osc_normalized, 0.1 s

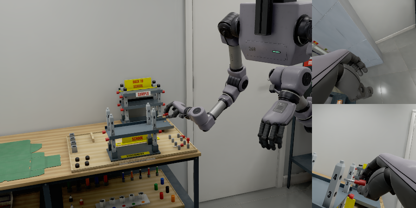R 218 -505 1074, 22 -76 -61, -28 -65 71, 12, tips 15 33 124, 22 61 125, 5 60 125, -12 42 56, -28 39 51. L 480 310 1250, 0 0 -100, -100 0 0, 38, tips 15 -21 124, 23 -73 125, 5 -73 125, -13 -74 122, -34 -74 109. Base. Camera 1428 912 1738, -59 -74 -31, -77 63 -4

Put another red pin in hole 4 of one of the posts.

[0.007, -0.007, -0.006, -0.008, -0.026, 0.012, 1.00, 0.000, 0.000, 0.000, 0.000, 0.000, 0.000, 0.000, 0.000, 0.000, 0.000, 0.000, 0.000, 0.000, 0.000, 0.000, 0.000, 0.000, 0.000, 0.000, 0.000, 0.000, 0.21, 0.000, 0.000, 0.000, 0.000, 0.000, 0.000, 0.000, 0.000, 0.000, 0.000, 0.000, 0.000, 0.000, 0.000, 0.000, 0.000, 0.000, 0.000]
